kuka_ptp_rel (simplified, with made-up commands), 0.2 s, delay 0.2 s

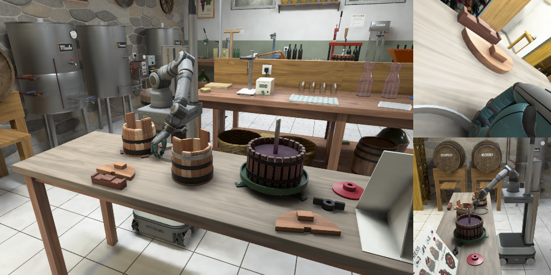R joints -71 58 -38 91 -10 36 95, 480 245 14, 0 0 -100, 79 -62 0, 0, tips 12 37 104, 18 45 105, 5 45 104. Torso joints 539. Base. Camera 1387 861 514, -86 -37 -36, -39 92 0

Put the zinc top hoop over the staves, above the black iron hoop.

PTP_REL {A1 6.15, A2 -6.81, A3 4.19, A4 -0.51, A5 2.66, A6 3.89, A7 -8.20}
